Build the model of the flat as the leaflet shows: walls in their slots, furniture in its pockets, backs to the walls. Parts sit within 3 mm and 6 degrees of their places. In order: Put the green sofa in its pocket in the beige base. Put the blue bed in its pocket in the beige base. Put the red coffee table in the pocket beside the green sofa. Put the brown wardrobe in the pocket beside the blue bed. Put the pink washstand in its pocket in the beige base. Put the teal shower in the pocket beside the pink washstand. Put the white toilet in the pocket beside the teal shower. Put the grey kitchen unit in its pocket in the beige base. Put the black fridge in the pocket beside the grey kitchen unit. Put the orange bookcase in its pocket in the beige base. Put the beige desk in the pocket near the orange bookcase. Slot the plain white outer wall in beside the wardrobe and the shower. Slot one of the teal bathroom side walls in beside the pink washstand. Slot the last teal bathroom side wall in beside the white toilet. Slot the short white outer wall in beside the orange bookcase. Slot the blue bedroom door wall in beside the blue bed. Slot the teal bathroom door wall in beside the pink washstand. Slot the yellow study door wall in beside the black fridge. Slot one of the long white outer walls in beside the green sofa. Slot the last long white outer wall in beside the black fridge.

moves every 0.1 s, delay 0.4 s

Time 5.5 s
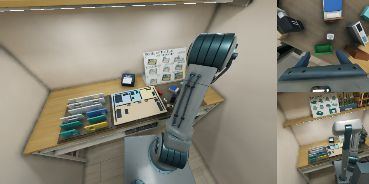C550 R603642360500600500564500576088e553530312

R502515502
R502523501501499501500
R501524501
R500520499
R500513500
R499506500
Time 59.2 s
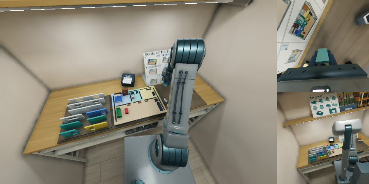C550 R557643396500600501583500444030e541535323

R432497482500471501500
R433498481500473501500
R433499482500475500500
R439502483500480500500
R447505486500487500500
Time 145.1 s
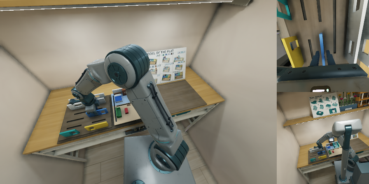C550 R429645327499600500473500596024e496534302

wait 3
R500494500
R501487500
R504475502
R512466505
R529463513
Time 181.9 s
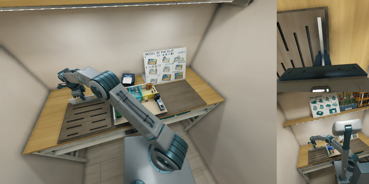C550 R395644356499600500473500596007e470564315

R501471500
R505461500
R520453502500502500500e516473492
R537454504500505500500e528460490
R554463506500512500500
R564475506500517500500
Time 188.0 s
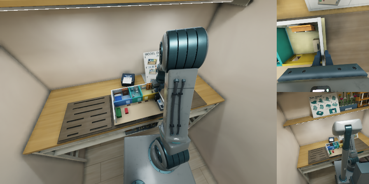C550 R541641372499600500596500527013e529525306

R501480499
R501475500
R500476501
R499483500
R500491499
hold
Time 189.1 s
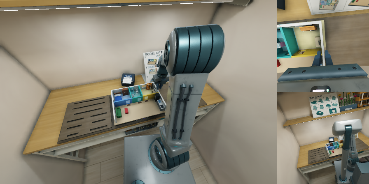C550 R541630371499600500596500527013e531522299

R544466499500500500540
R552473499500501500540
R548481498500500500521
R536490499
R524494500
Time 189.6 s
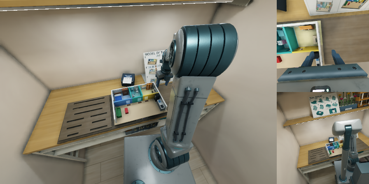C550 R551618371500600500596500527089e534520294

R512497499
hold
R500500500
hold
hold
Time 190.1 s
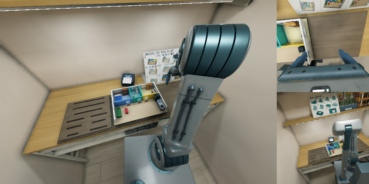C550 R567612371499600501596501527110e538521295

hold
hold
hold
hold
hold
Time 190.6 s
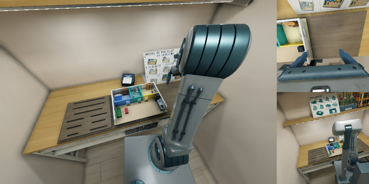C550 R567612371500600501596500527110e538521295

hold
hold
hold
hold
hold
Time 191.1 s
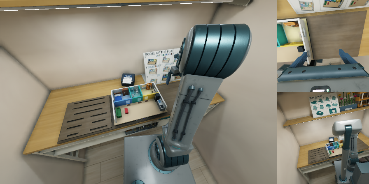C550 R567612371500600501596500527110e538521295

done
